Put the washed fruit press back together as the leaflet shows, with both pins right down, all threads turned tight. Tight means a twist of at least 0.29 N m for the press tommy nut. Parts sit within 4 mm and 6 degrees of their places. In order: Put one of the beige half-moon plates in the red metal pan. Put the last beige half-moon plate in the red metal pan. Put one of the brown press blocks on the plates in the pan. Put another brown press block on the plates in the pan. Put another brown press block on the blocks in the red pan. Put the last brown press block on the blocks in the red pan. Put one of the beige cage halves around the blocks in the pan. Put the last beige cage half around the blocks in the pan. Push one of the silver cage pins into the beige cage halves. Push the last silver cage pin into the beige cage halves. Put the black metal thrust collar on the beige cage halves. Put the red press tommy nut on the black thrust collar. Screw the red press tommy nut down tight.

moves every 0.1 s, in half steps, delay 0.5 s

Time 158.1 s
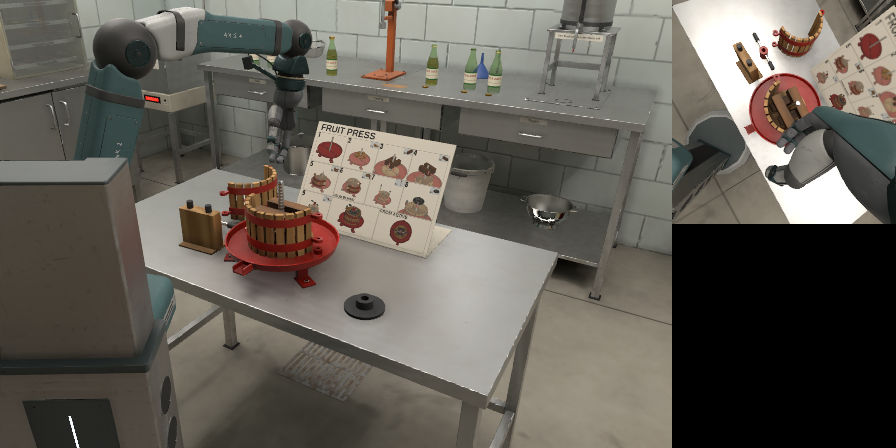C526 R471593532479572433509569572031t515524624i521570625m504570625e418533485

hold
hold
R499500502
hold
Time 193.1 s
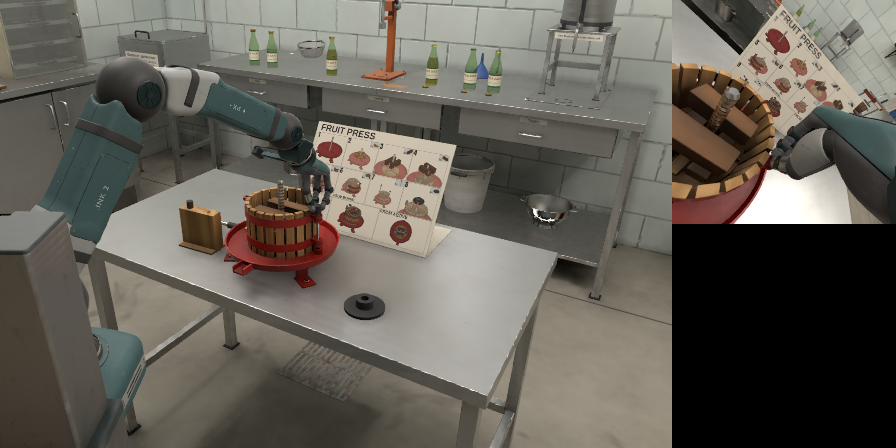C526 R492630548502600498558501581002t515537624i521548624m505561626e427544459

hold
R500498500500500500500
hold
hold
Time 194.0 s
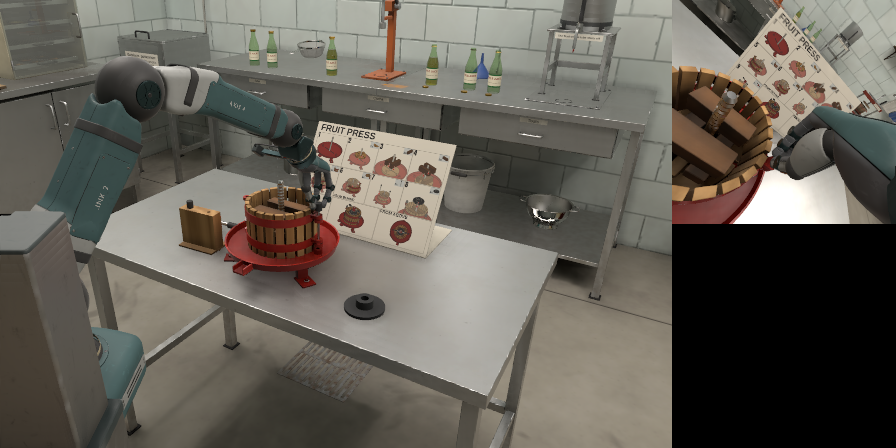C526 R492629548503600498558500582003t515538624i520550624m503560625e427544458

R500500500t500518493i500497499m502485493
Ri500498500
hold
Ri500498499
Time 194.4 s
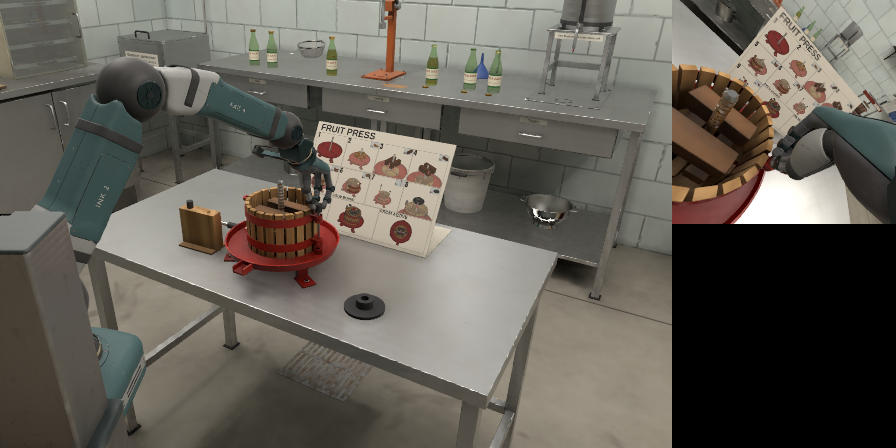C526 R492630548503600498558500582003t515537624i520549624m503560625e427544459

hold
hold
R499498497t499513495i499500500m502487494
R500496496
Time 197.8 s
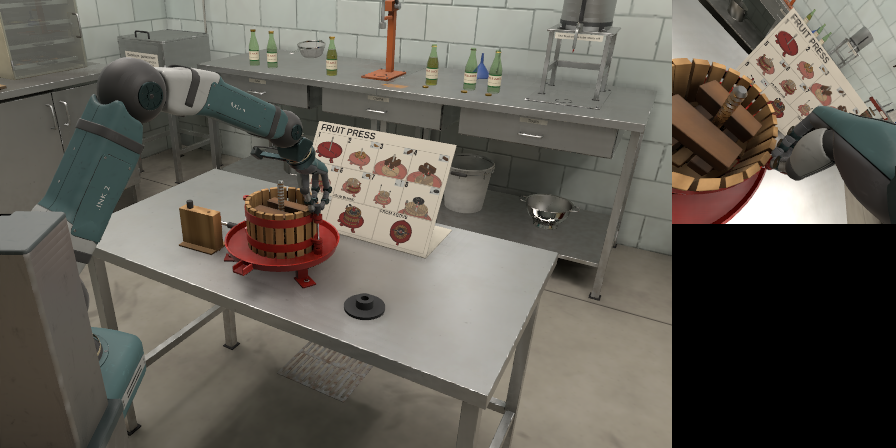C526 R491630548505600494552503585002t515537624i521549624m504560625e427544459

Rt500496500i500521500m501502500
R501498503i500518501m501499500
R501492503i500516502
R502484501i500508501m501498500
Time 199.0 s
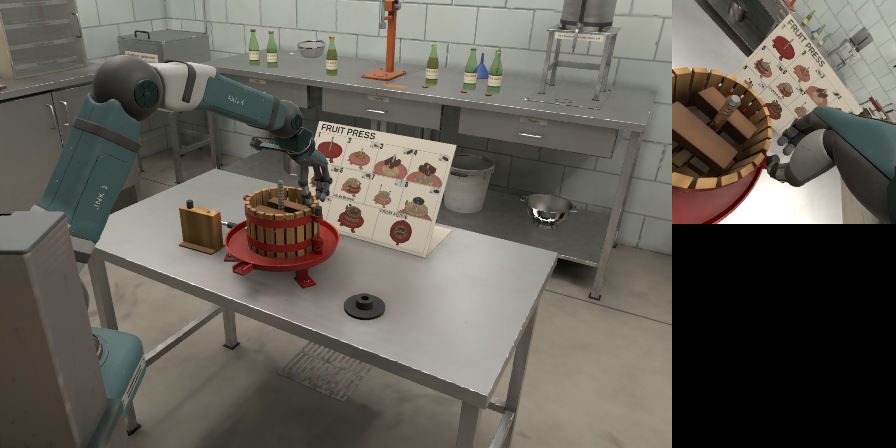C526 R491624548504600493552504585026t515528624i521571625m504566625e426543458

hold
hold
R500496500t500497500i500502500m500502500
R499478502
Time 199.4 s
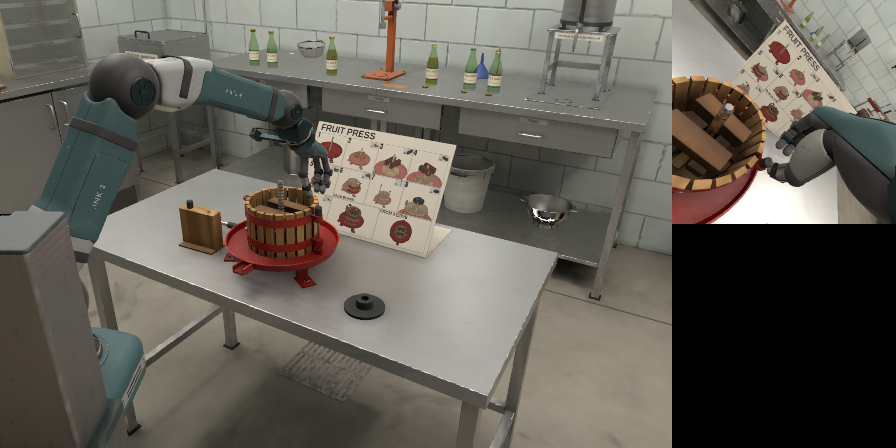C526 R491620548504600493552504585023t515528624i521566625m504566625e425542457

R494456504m500502500
R477442508500496500500
R458440517500494500500
R434460528502490501500
R413486536502486501500
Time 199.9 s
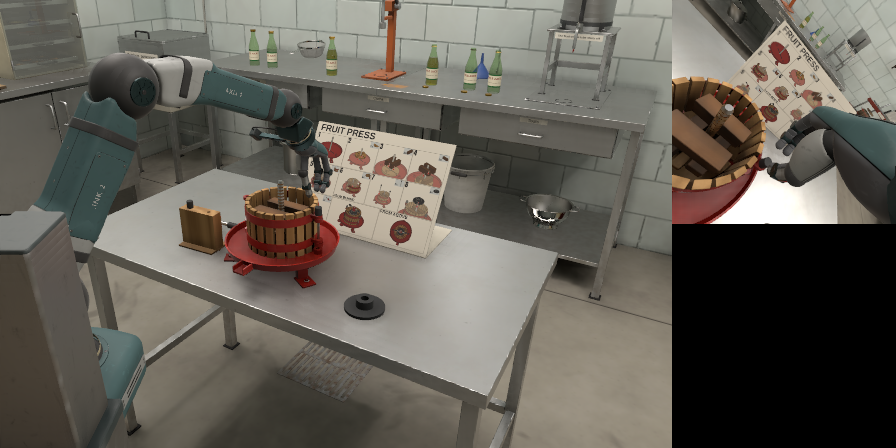C526 R491620548504600493552504585024t515528624i521566625m504566625e425542457

R403508539501486503500
R403522539501486503500
R403530539504484502500
R403532539504484502500
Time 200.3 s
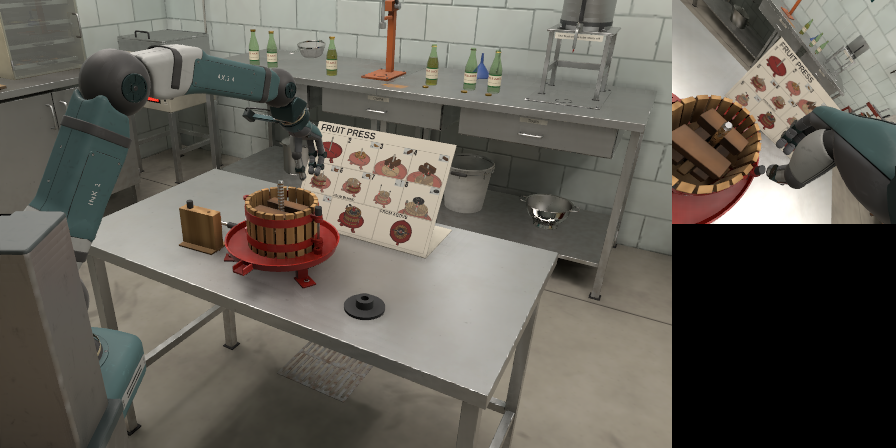C526 R486608550504600494550503586028t515525624i521568625m504568625e422540455

R403532539501484503500
R403534539501486503500
R402532541503486503500
R403532539501484503500
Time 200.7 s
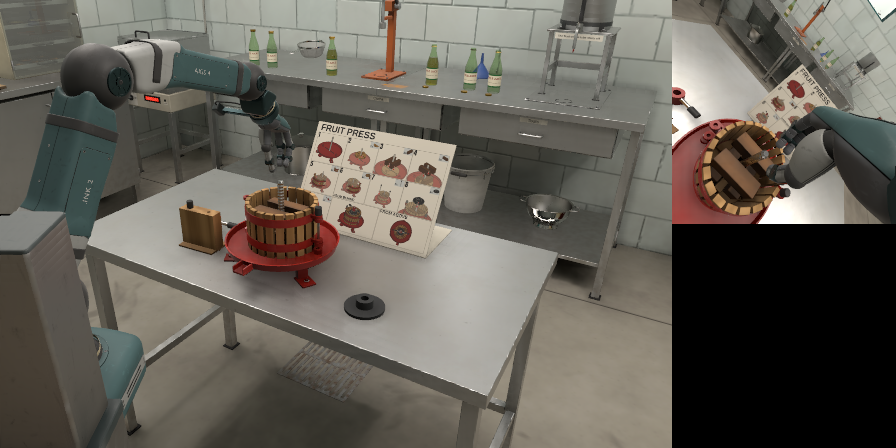C526 R467609558504600495540503591028t515525624i521568625m504568625e416538455

R403534539501484503500
R404534537503486503500
R406536536503486503500
R414538533501488503500
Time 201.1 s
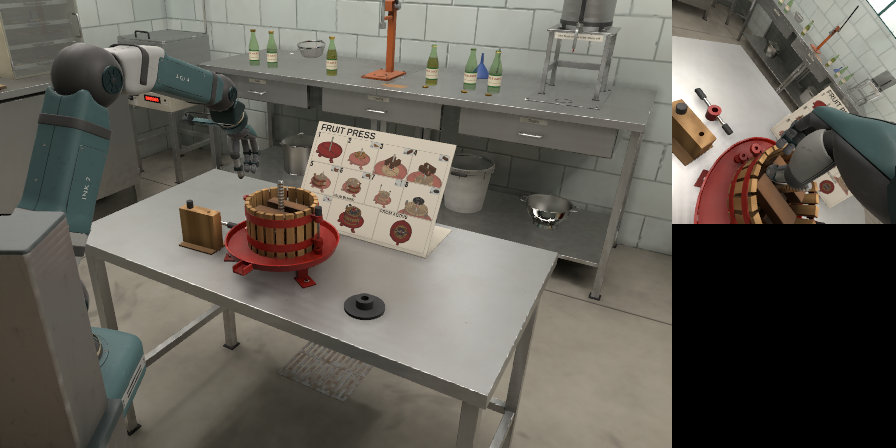C526 R446616566503600497529502596028t515525624i521568625m504568625e411539459

R429540528501490503500
R445536522502492501500
R464528513
R482524505502498501500
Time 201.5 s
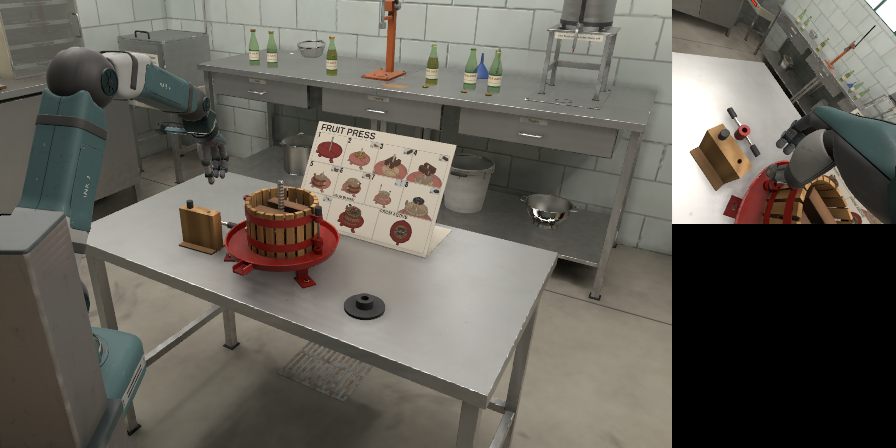C526 R425623574501600499518501598028t515525624i521568625m504568625e406541464

R493514501
R496506500
R497502501
hold
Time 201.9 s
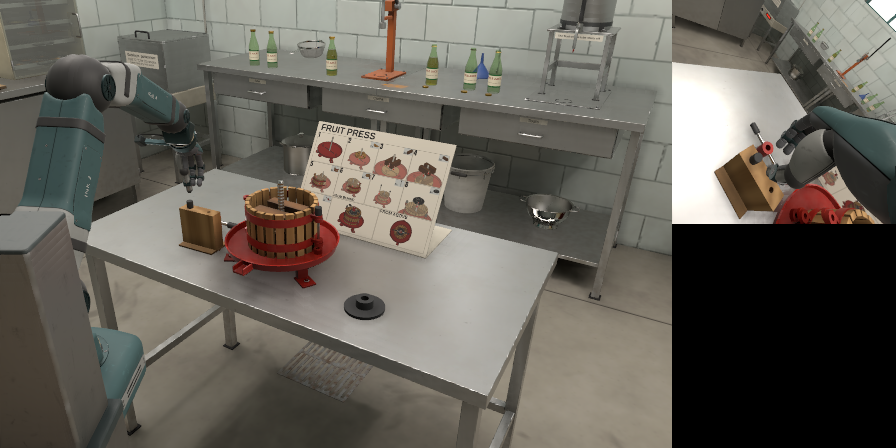C526 R410632581500600499510501600028t515525624i521568625m504568625e403545471

R500500500
hold
hold
R500512500
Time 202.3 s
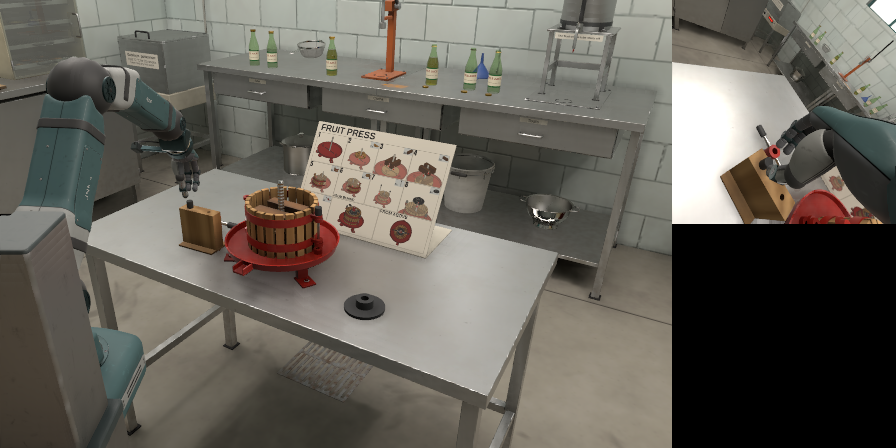C526 R408635581500600500509500600028t515525624i521568625m504568625e402546472

R501526498
R501532498
R501530498
R500522500
R500514500
hold
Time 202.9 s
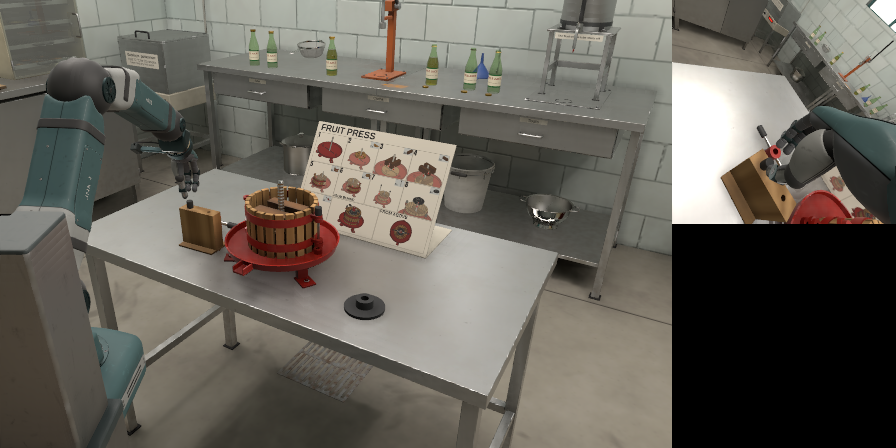C526 R408636582500600500509500600028t515525624i521568625m504568625e402547473

R500502500
R500502500
hold
hold
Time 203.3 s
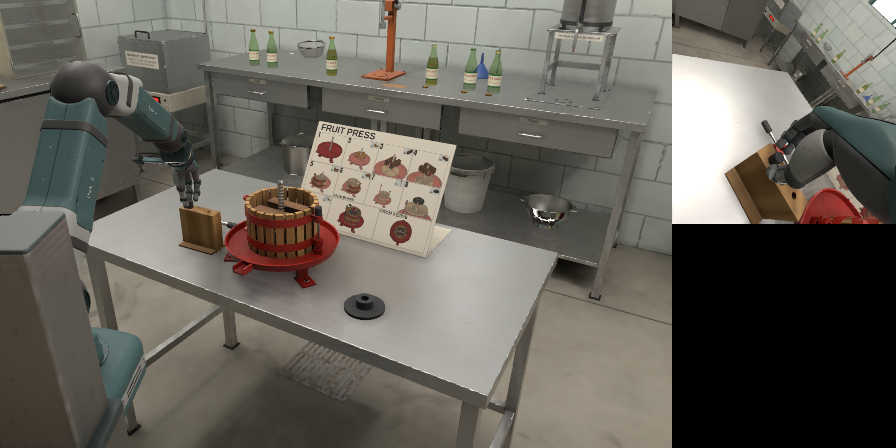C526 R408643581500600500509500600028t515525624i521568625m504568625e402548475

hold
Rt500504500i500496500m500495500
hold
Rt500504500i500496500m500495500
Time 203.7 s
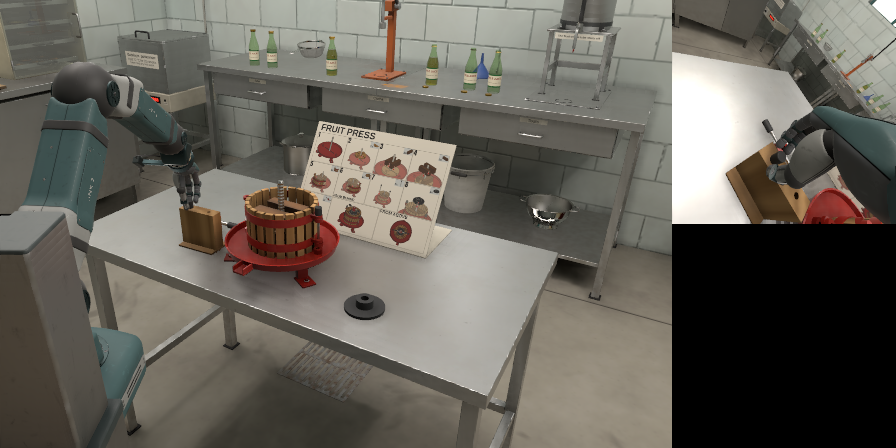C526 R408644581500600500509500600028t515525624i521568625m504568625e402549475

Rt500503500i500495500m500495500
Rt500503500m500495500
Rt500503500i500495500m500495500
Rt500503500i500495500m500495500
Rt500503500i500495500m500495500
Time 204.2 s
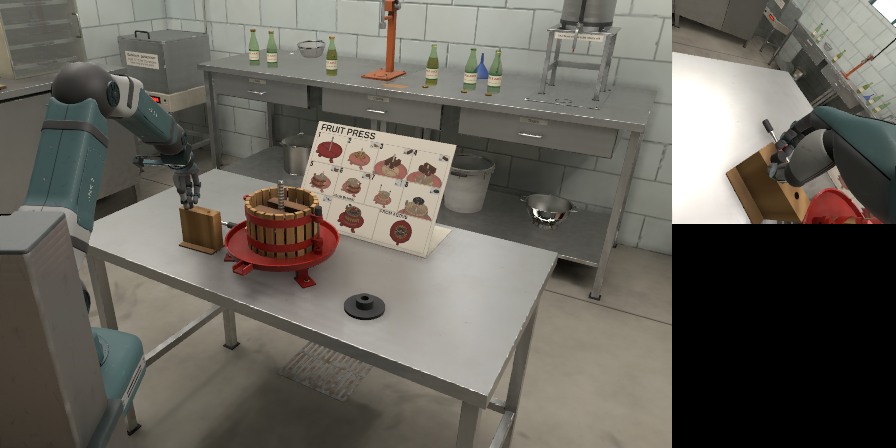C526 R408644581500600500509500600021t515528624i521565625m504564625e402549475

Rt500499500i500497500m500499500
Rt501504499i500498499m500499499
Rt501510497i500495498m500498498
Rt501514496i500493497m500496498
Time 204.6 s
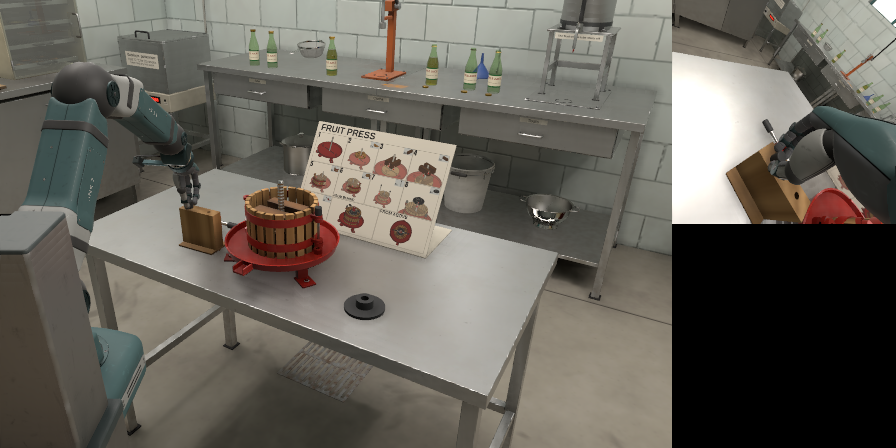C526 R408644581500600500509500600013t515531624i521560625m504559625e402549475

R500492500
R500480500t500508498i499495498m500497499
R500466500
R500454500
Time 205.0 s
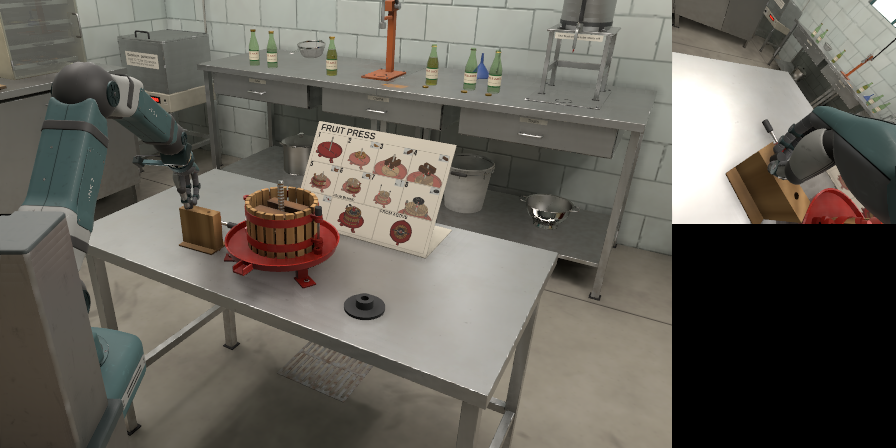C526 R408644581500600500509500600011t515531624i521558626m504557625e402549475

R500446500
R500446500498500499500
R500446500
R500446500
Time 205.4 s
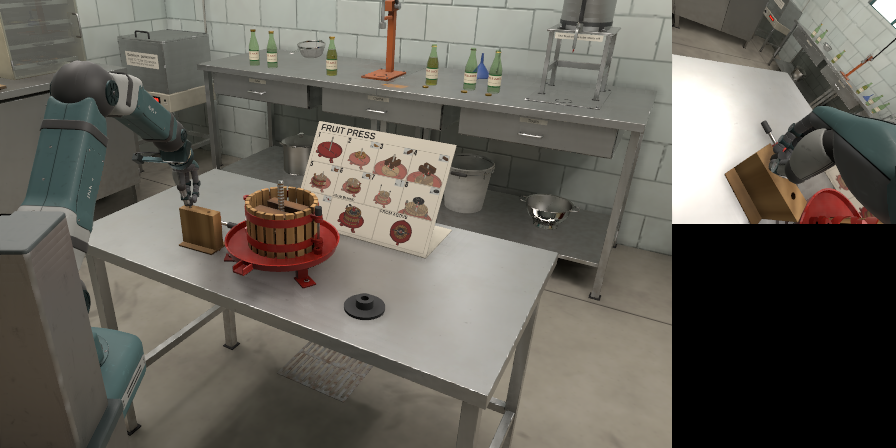C526 R408641581500600500509500600009t515533624i521557625m504557625e402548474

R500446500
R500446500
R504442502
R513436501500502500500
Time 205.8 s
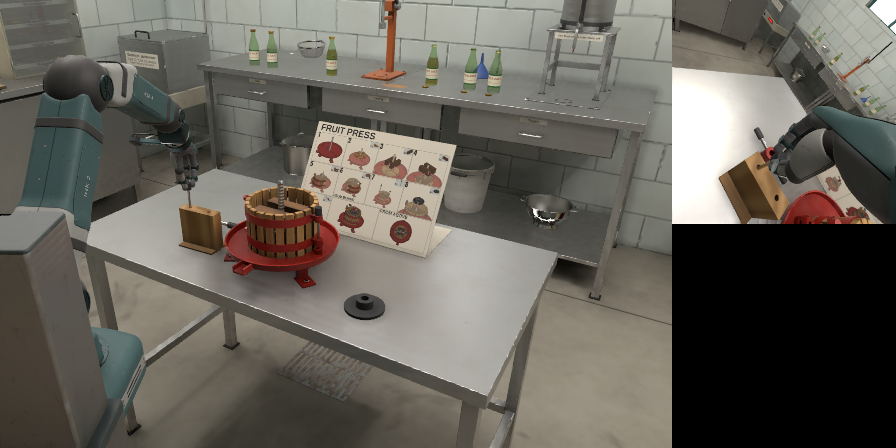C526 R408629581500600500509500600009t515533624i521557625m504557625e402545471

R536440498500506500500
R565456495500512500500
R580472495500514500500
R576484496500514500500
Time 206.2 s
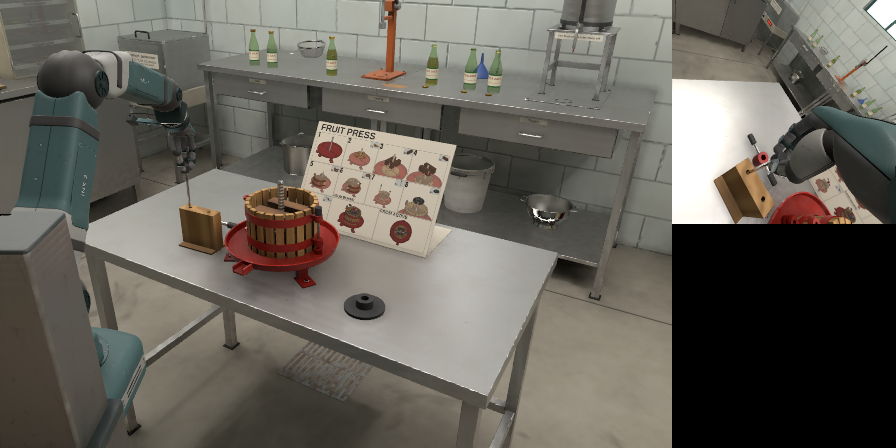C526 R408617581500600500509500600009t515533624i521557625m504557625e401543467

R558490497500510500500
R542492498500506500500
R527496498500504500500
R514498497
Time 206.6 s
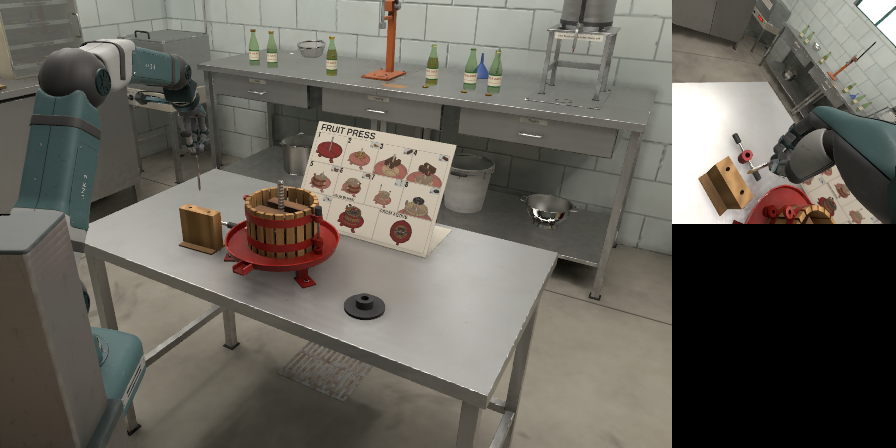C526 R418606581500600500515500599009t515533624i521557625m504557625e404542465

R507500499
R504500500
R503500499500500500500
hold
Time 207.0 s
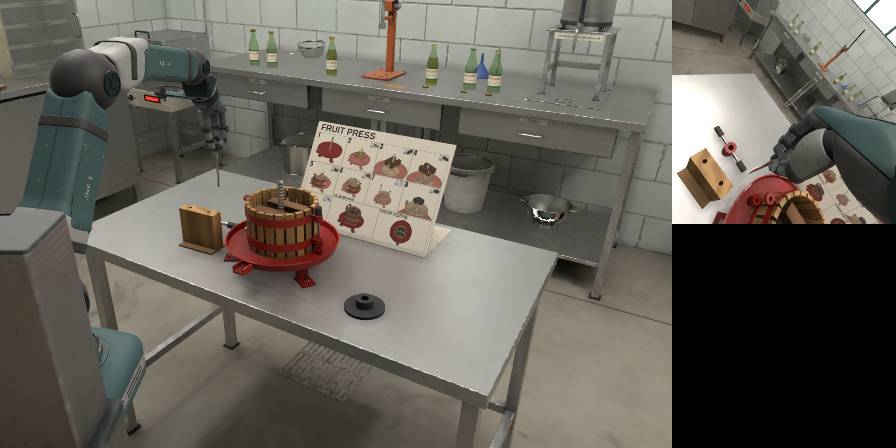C526 R429604580500600500522500598009t515533624i521557625m504557625e407542465

hold
hold
R508502492503498497500
R518502484507496494500
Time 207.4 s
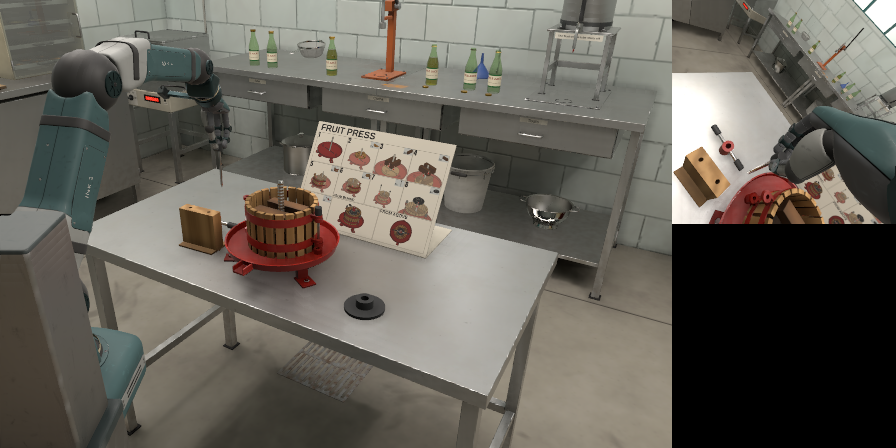C526 R430604580500600500522500597009t515533624i521557625m504557625e408542465

R527502477508496491500
R532504472512494488500
R535504469513494486500
R536506467511496485500
R528516475509496489500
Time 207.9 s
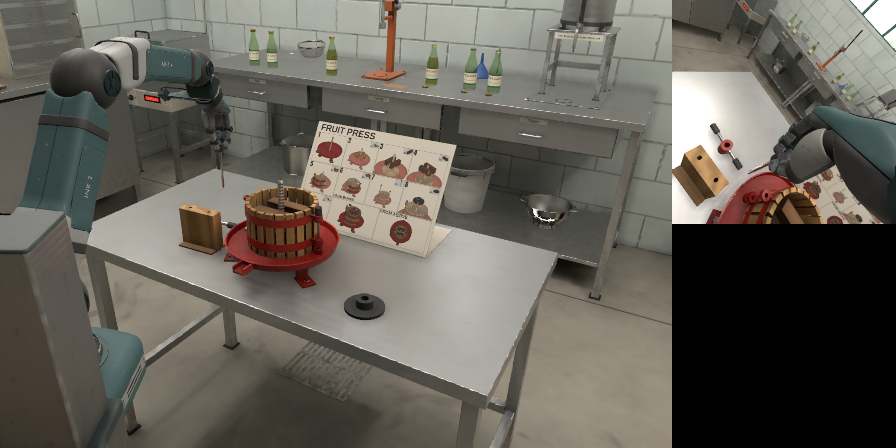C526 R432604579502600501521498598009t515533624i521557625m504557625e408542464

R519524486506498492500
R513522495
R507514499
R504508502
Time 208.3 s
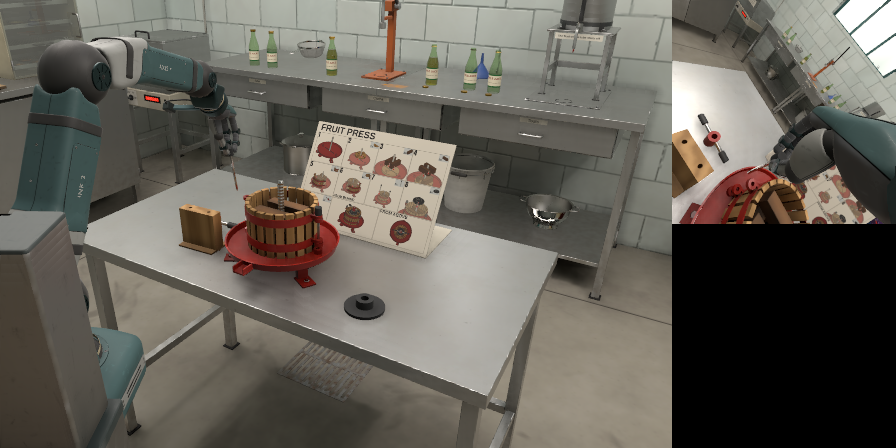C526 R439605573511599510517488598009t515533624i521557625m504557625e408538457

hold
hold
R500500500
hold
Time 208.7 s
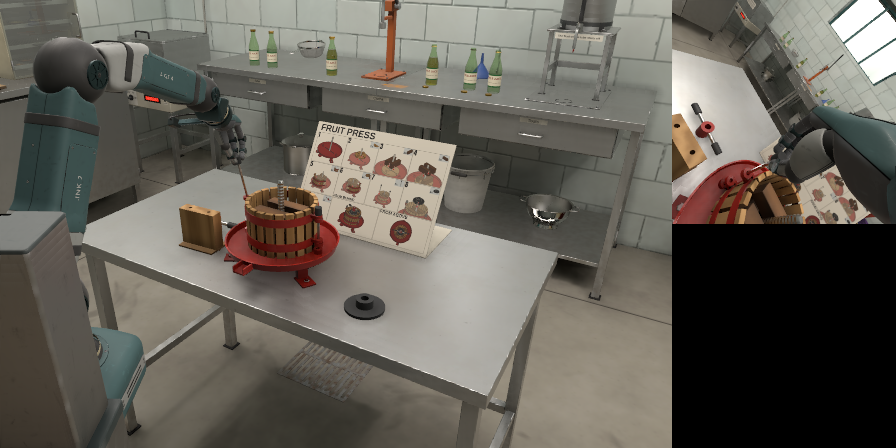C526 R443609571516598514515484597009t515533624i521557625m504557625e408536454

hold
R500502500t500512496i500492497m501494497
R500506500t500514496i500491497
R500510500
R500512500
R502512501
R502510501
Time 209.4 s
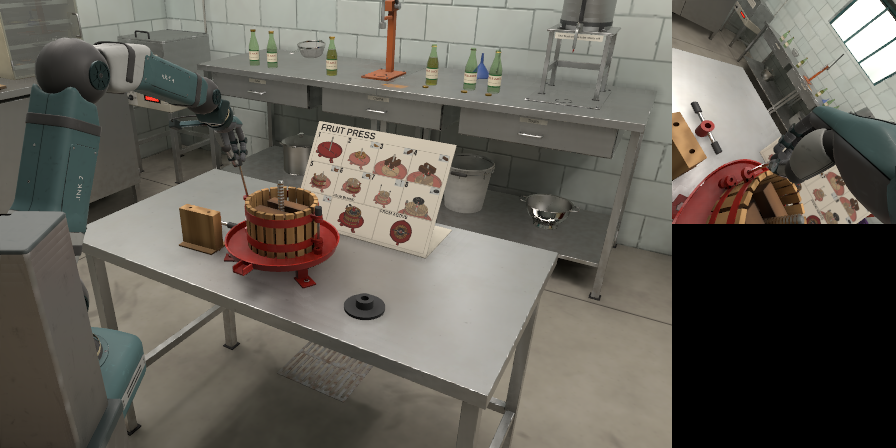C526 R443610571516598514515484597009t515533624i521557625m504557625e408537454

hold
hold
hold
R501502503499502502500
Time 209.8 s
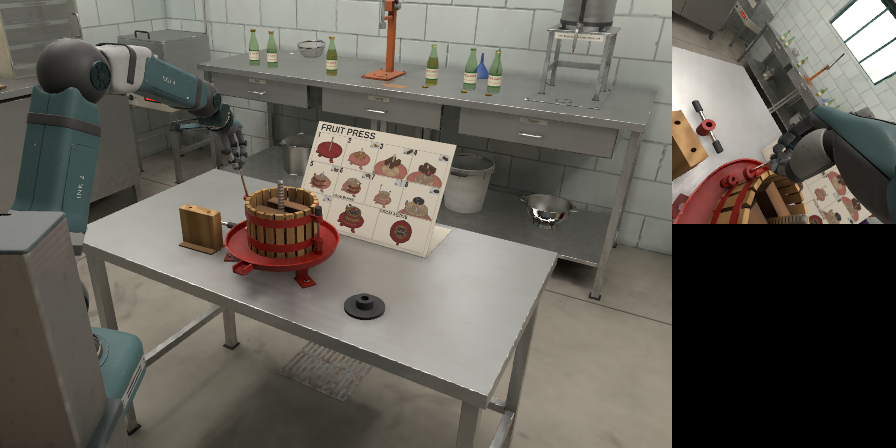C526 R443612571516598514515484597008t515534624i522556625m504557625e408537455

R503504503498504504500
R507508505495506507500
R509512508492508508500
R509514508492508509500
R509514508493510510500
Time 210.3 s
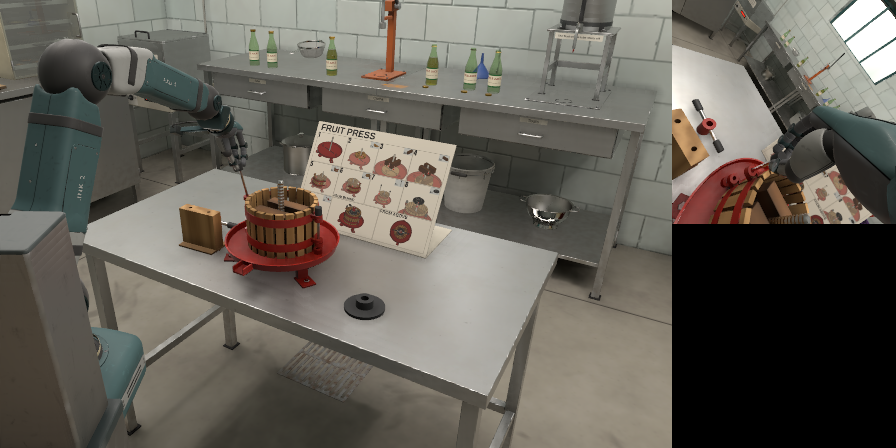C526 R443613571516598514515484597008t515534624i522556625m504557625e409537455

R509514508493510510500
R509516508492508509500
R509522508492508508500
R508526506495506507500
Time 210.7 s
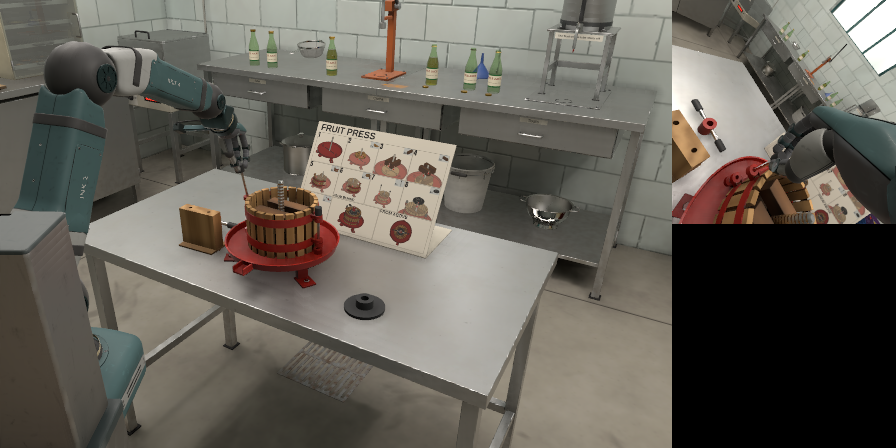C526 R444615572512599510520488597008t515534624i522556625m504557625e410539458

R504534502t501514495
R498538499
R497536497500500500500
R499526497
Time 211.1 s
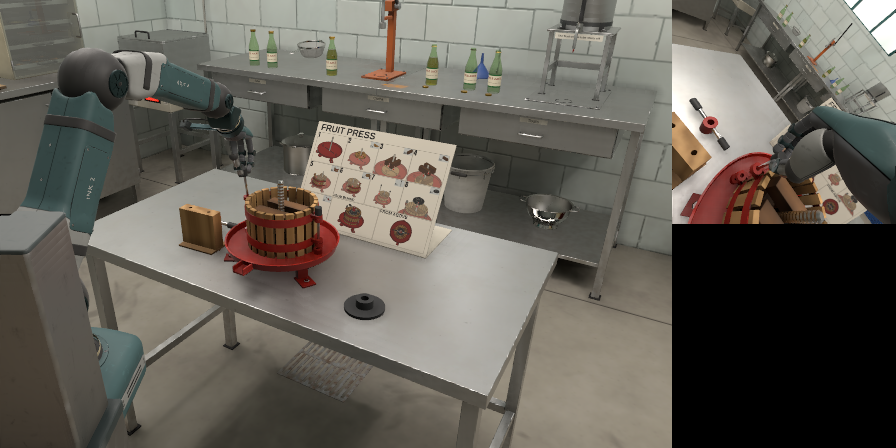C526 R446618574505600503527496596008t515533624i522556625m504557625e412542463

R500512500
hold
hold
hold
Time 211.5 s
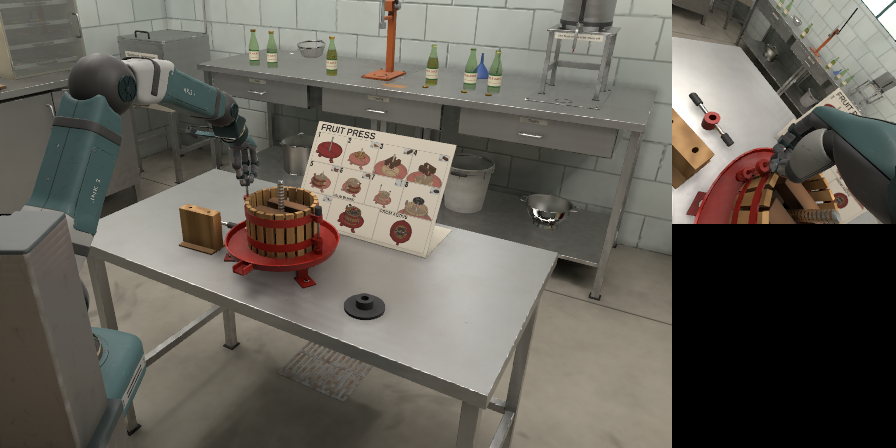C526 R447626574502600501530499595008t515534624i522556625m504557625e413544467

R500502500
R500508500
R500512500
R500512500
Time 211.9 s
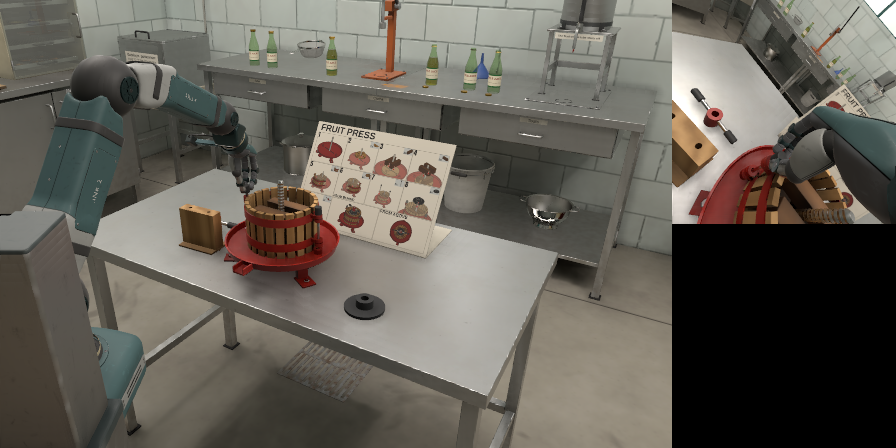C526 R446629574502600501530499595008t515534624i522556625m504557625e414545467

R500508500
hold
hold
hold
Rt501507498i499496499m500497499
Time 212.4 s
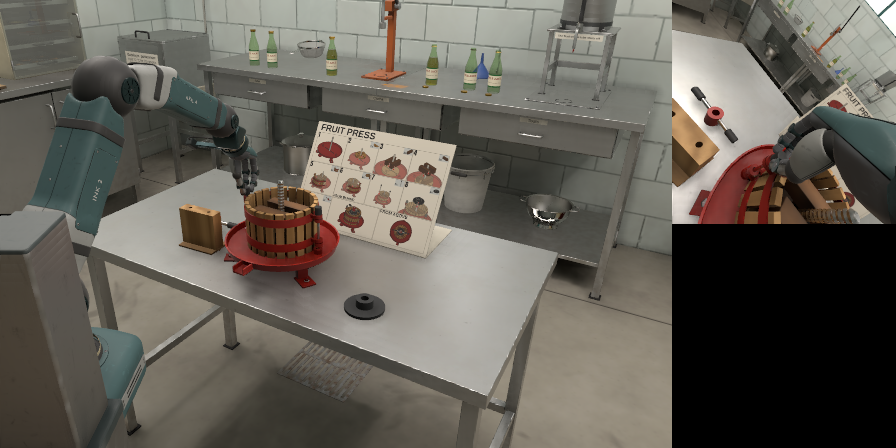C526 R447631574502600501530499595008t515534624i522556625m504557625e414545468

Rt500499500i500499500m500499500
Rt500498500i500502500m500502500
Rt500496500i500504500m500504500
Rt500490500i500513500m500512500
Rt500479500i500523499m500523499
Rt500484500i500519500m500518500
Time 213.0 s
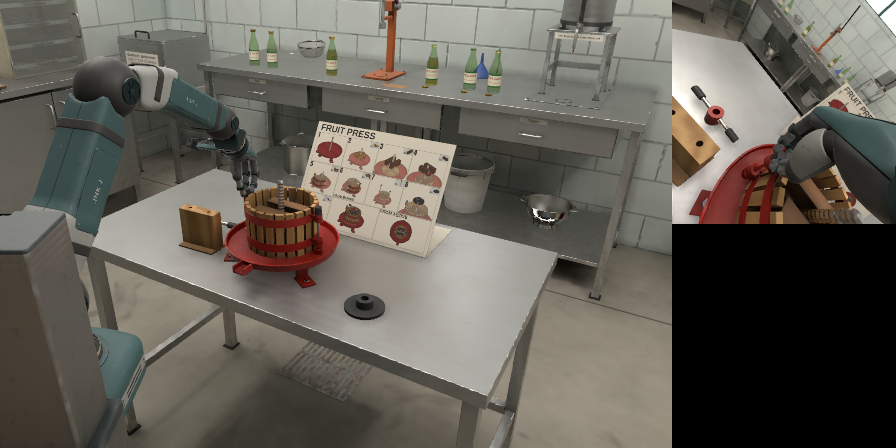C526 R447632574502600501530499595008t515534624i522557625m504557625e414545468

Rt500491500i499511500
hold
hold
hold
